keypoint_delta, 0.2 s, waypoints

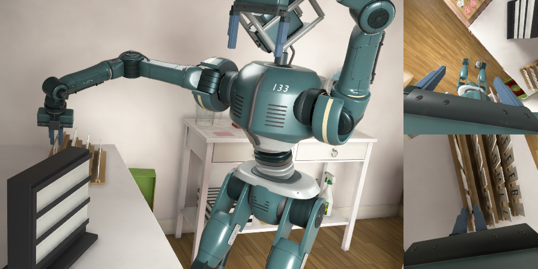R -445 507 1491, -6 94 33, 98 0 19, 15. L 127 81 1025, 0 100 0, -79 0 61, 110. Base. Camera 637, 3 28 96, 99 -11 0

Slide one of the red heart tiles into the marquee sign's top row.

R500500500515500503485500497 L500500500 B500500500
